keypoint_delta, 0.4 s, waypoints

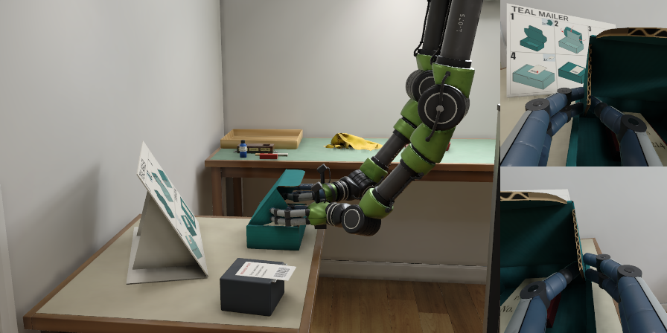R 92 487 1730, -98 6 16, 16 -1 99, 1, tips 0 -10 145, 12 7 147, -12 8 145. L 57 486 1536, -98 6 18, 18 0 98, 0, tips 0 9 145, 12 -6 145, -12 -5 146. Base. Camera 583, -1 23 97, 100 2 0

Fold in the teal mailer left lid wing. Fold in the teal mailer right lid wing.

R500501500498499492501499508t500497500i500506500m500504500 L500500501500500500500500500t500477487i500517491m500518490 B500500500
